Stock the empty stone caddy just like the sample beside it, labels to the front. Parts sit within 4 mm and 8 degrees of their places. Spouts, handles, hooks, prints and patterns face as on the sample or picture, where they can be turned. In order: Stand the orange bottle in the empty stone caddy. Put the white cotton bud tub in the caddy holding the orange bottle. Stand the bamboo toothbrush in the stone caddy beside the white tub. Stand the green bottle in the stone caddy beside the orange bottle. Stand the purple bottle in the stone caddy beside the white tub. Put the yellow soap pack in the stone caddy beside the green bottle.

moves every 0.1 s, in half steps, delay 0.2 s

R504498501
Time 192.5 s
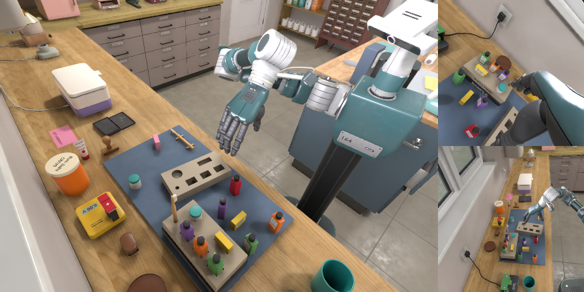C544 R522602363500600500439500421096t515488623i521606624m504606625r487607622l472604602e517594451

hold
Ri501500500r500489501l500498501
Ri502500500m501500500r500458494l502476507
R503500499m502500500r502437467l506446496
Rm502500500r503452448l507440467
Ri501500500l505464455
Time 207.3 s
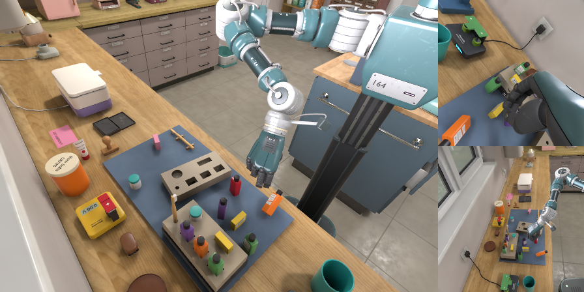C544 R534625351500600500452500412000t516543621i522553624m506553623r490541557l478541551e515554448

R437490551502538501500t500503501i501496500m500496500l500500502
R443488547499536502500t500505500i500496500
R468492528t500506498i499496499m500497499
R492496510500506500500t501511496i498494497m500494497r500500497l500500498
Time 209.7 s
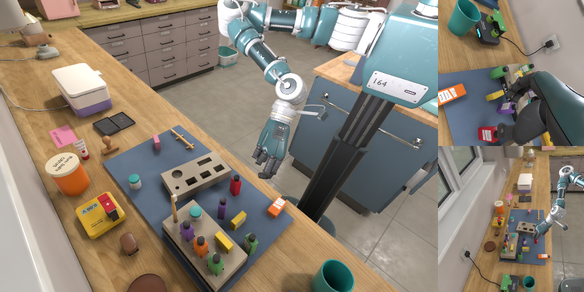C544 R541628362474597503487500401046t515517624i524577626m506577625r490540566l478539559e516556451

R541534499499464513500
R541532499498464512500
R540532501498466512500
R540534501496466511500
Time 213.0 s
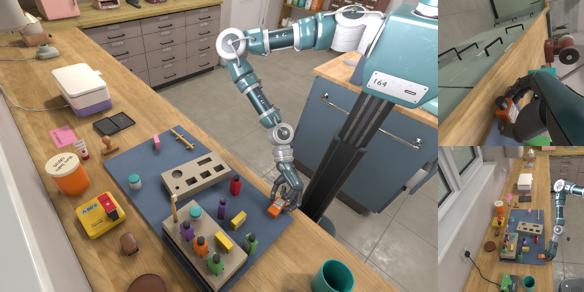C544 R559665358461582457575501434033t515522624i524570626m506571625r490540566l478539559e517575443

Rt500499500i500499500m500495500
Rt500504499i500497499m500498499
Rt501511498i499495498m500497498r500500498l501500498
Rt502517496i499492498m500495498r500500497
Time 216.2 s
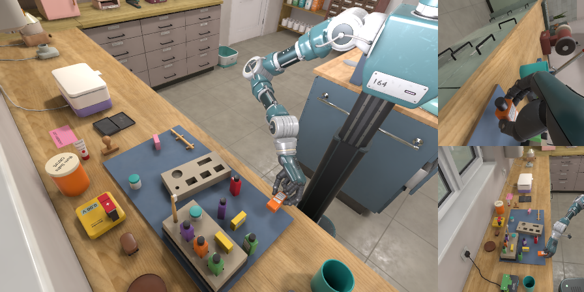C544 R558655359463587468566501425029t515524624i524567626m506567625r490542556l478542551e547610470

R480460518514530480500
R479464522513530477500
R475472527513528477500
R471478530511528478500
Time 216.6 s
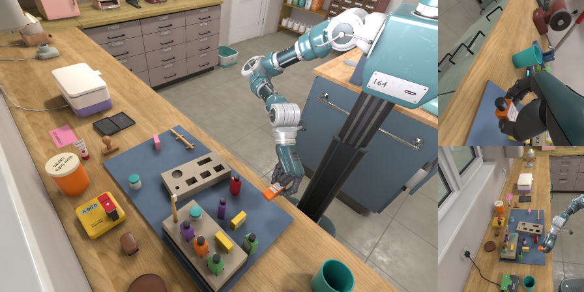C544 R554646364474596487546501411029t515524624i524567626m506567625r490542556l478542551e544608470

R469484531511530478500
R468488533509530476500
R468492533508530475500e499470532
R465492534505530476500e502468535
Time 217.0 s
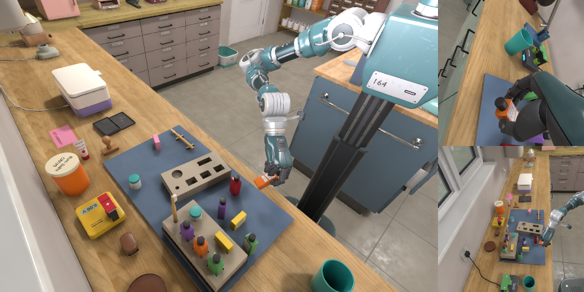C544 R547643371489599498526501404029t515524624i524567626m506567625r490542556l478542551e542602475

R464494531505530476500e502468533
R462496531503530475500e503468531
R459496527501530475500e506472530
R458496527500528477500e507478526
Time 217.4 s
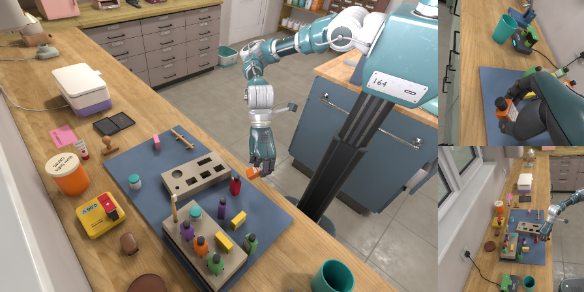C544 R540642378507600501505500400029t515524624i524567626m506567625r490542556l478542551e543596481

R456494524500528477500e510486523
R455496521499530476500e514494520
R454496519497530475500
R453496516494530476500
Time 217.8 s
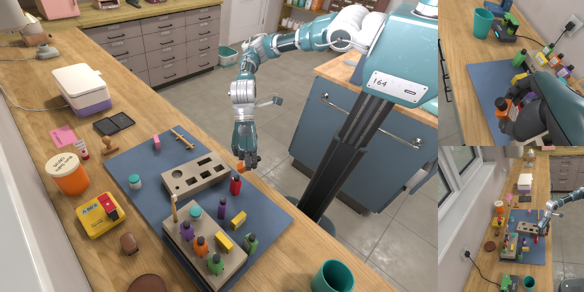C544 R531641382525597496483501401029t515524624i524567626m506567625r490542556l478542551e545593486

R453496512493530478500
R452496507492530477500
R453496505492528477500
R452496503490528477500
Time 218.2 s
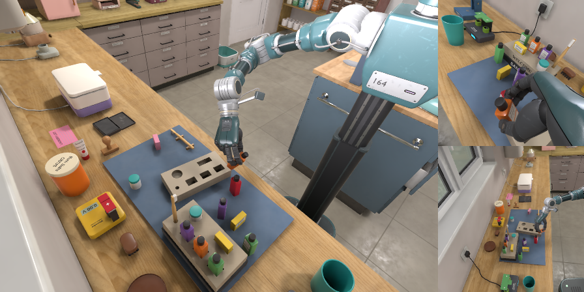C544 R522641384537592486465500406029t515524624i524567626m506567625r490542556l478542551e548595487

R452498501489530479500
R453498499486530480500
R455498500486530480500
R455500500484530481500e519536484
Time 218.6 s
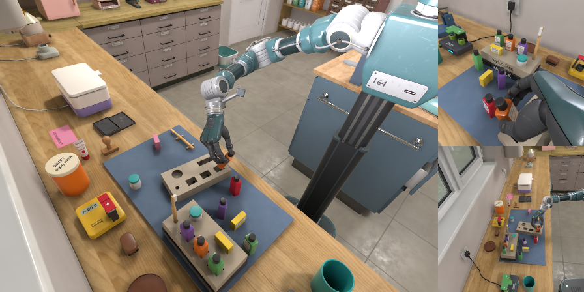C544 R511640384548582467444500417029t515524624i524567626m506567625r490542556l478542551e550599486

R455502500483530483500e522542481
R456504498483528483500
R458510499481528482500
R461518500480530484500
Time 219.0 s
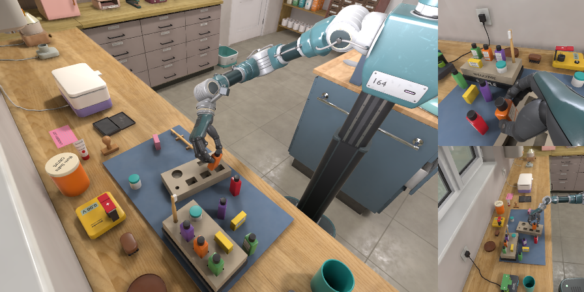C544 R502640383549571450429499430029t515524624i524567626m506567625r490542556l478542551e554606482

R476524501484526487500
R490520503487520491500
R499512502493512495500
hold
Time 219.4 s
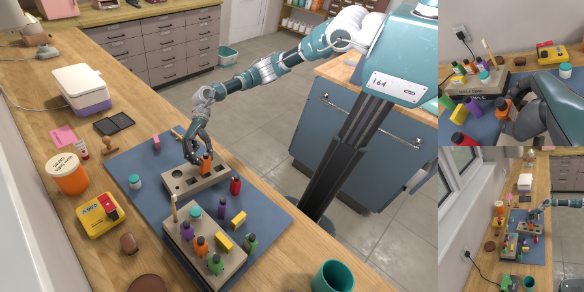C544 R496644382545559433417500444029t515524624i524567626m506567625r490542556l478542551e559613479

R504500500499500502500
hold
R504498500500500500500
hold
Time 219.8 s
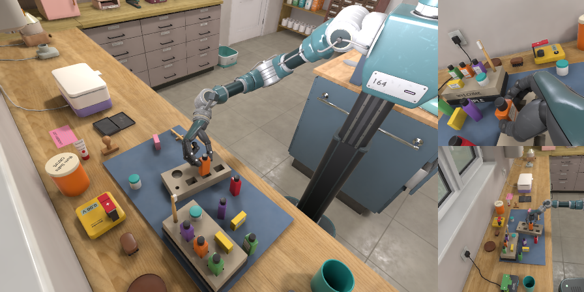C544 R496645382544558432416499445029t515524624i524567626m506567625r490542556l478542551e560614479

R502498501
hold
R504500500501498498500
R509502499502498494500
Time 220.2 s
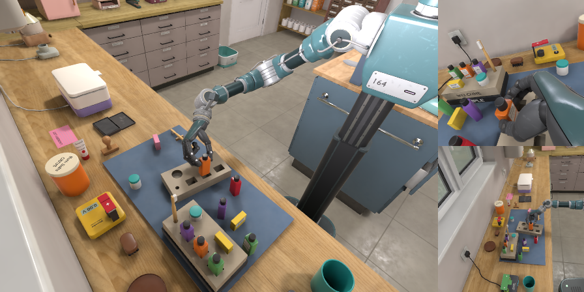C544 R496645382544558432416499445029t515524624i524567626m506567625r490542556l478542551e560614479

R509504499
R507504498
R504506500
R503506499
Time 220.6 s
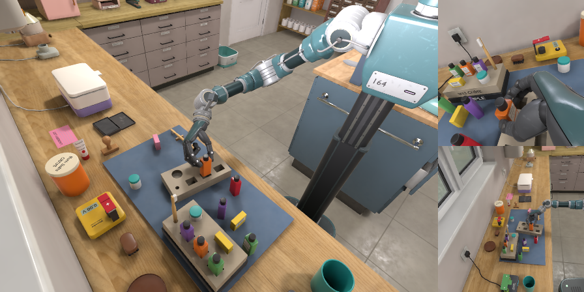C544 R497646382546558433417502445029t515524624i524567626m506567625r490542556l478542551e560614479

R502508501
R502510501
R503514499
R503518499
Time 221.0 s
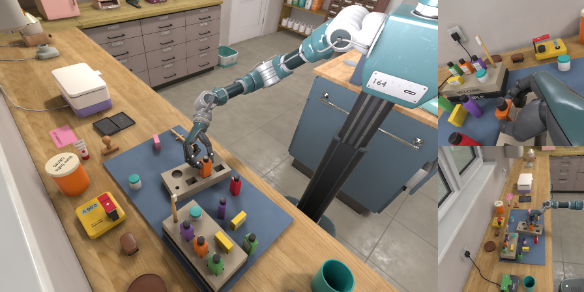C544 R497648382546558433417502445029t515524624i524567626m506567625r490542556l478542551e560615478

R504520500
R504518501
R502514501
R502510501
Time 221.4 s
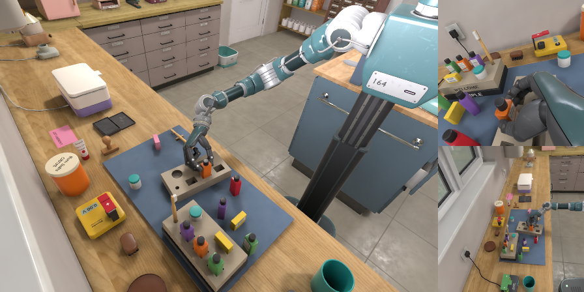C544 R497652382546558433417502445029t515524624i524567626m506567625r490542556l478542551e561616476

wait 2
Rt500513497i499493498m500495498r500501500
Rt500505499i500497499m500498499
Rt500499500i500501500m500501500r500499500
Rt500499500i500501500r500499500
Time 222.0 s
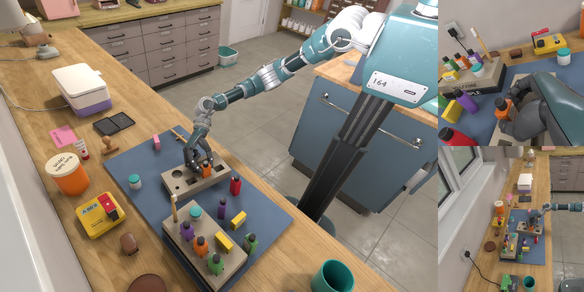C544 R497653382546558433417502445032t515522624i524568626m506569625r490542556l478542551e561617476

R503500499t500498500i500501500m500502500
Rt500498500i500502500m500502500
Rt500496500i500504500m500504500
Rt500498500i500505500r500500502l500499501
Rt500499500r500500504l500499503
Rt500501500r500499503l501498504
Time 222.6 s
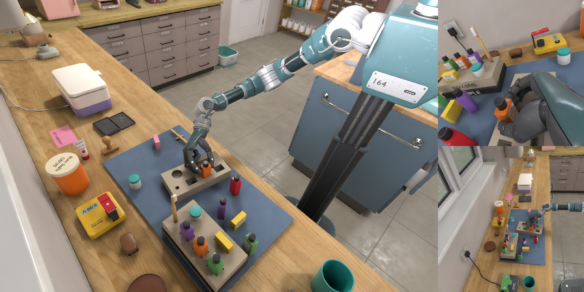C544 R497653382546558433417502445039t515519624i524572626m506573625r490542557l478541551e561617476

Rt501500500m500502500r500499506l501499505
R500494504t500497500i500503500m500504500l500499503
R496490509t500497500r500499504l500500502
R492484516r500500502l500500502
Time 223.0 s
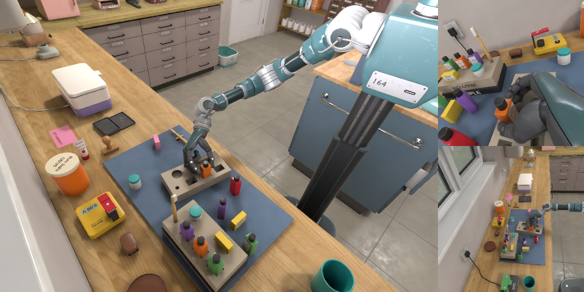C544 R497653382546558433417502445040t515519624i524574626m506574626r490541562l479539556e561617476

R489480522r500500502
R490474520l501500502
R491468513
R489464506
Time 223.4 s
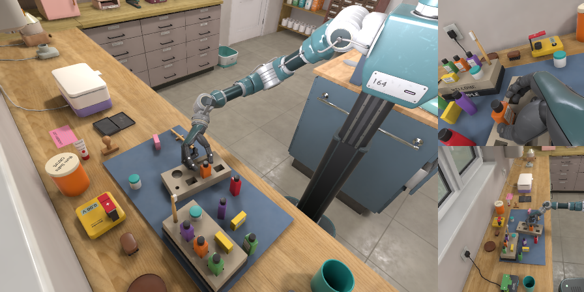C544 R494650385546558433417502445045t515517624i524577626m506577626r490540566l478539558e560615478

R487464501
R479470498
R474476496
R469484492
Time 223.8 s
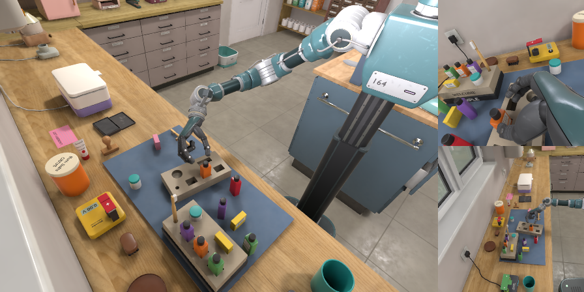C544 R491643387546558433417502445046t515516624i524577626m506577626r490540566l479539559e557612478

R468490490
R467494491507502505500
R467498491513506509500
R469498490521510512500
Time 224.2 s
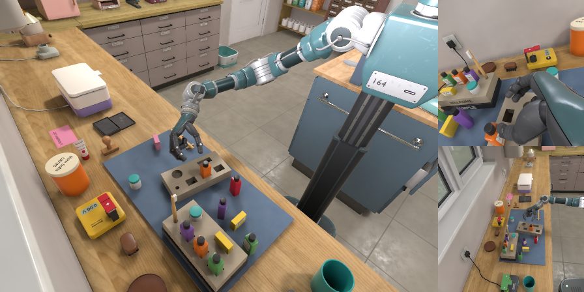C544 R484641385546558433417502445046t515516624i524577626m506577626r490540566l479539559e551610475

R471500487526512516500
R472500485531514519500
R472502485533514519500
R472502485534514517500
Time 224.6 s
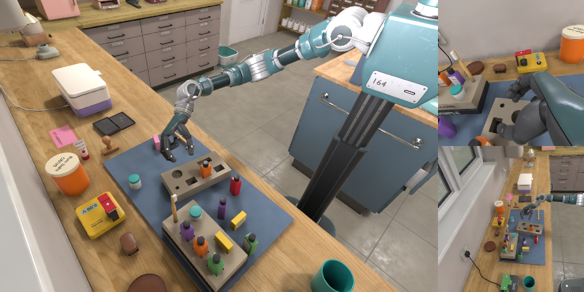C544 R475642383533575442412502452046t515516624i524577626m506577626r490540566l479539559e544604475

R472502485532514517500
R472502485533514515500
R472502485535514516500
R470504484535514516500
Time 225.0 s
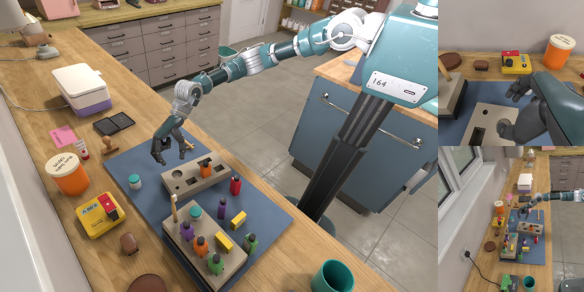C544 R469643381520588457408502461046t515516624i524577626m506577626r490540566l479539559e537599471

R470504484535514514500
R467504485536514512500
R467504485536514512500
R467504485531512510500
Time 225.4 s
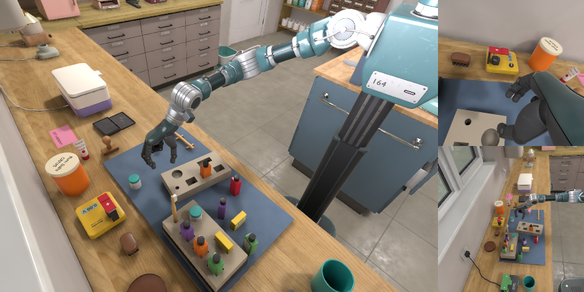C544 R461644379508598480404501471046t515516624i524577626m506577626r490540566l479539559e532600459

R469504486523510507500
R468504488513506505500
R468506490
R467506491
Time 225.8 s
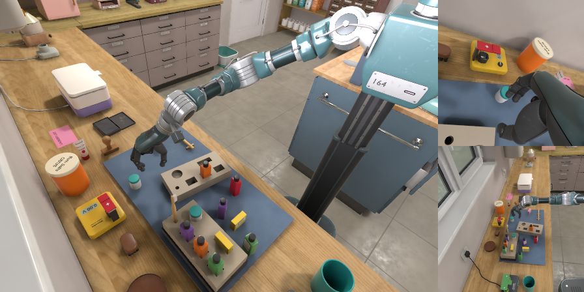C544 R452646376501600500402501480046t515516624i524577626m506577626r490540566l479539559e529600446

R468508490
R468510490
R469512490
R473516492
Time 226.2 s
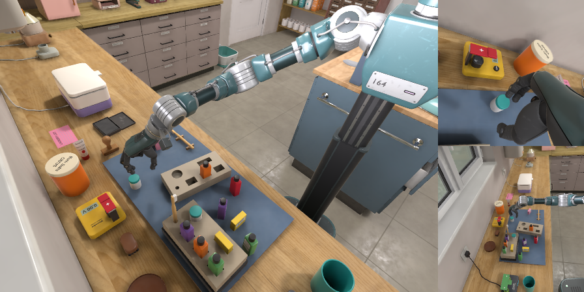C544 R445648374501600500402501480046t515516624i524577626m506577626r490540566l479539559e527599438

R477522493501500503500
R486522497
R494520498
R500512500
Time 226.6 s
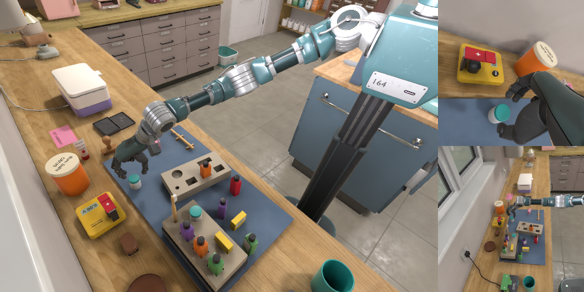C544 R439652373501600501402501480046t515516624i524577626m506577626r490540566l479539559e527599432

hold
hold
hold
hold
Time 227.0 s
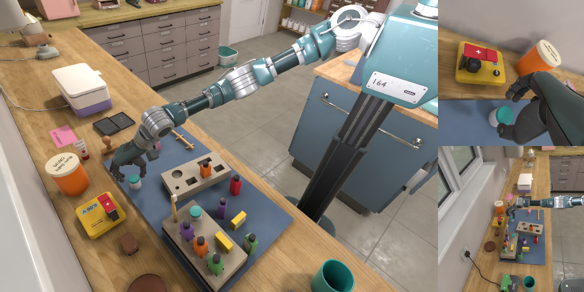C544 R438655373500600501402500480046t515516624i524577626m506577626r490540566l479539559e527599431

hold
hold
R506496502
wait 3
R503500503500498500500
R504502506
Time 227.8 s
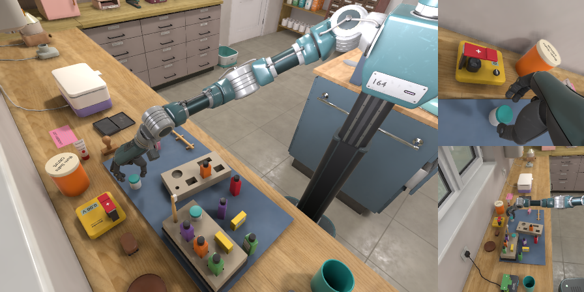C544 R439654373500600501402500479046t515516624i524577626m506577626r490540566l479539559e527599431

R503506508502498501500
R504508506
R505512504
R506514502502500501500
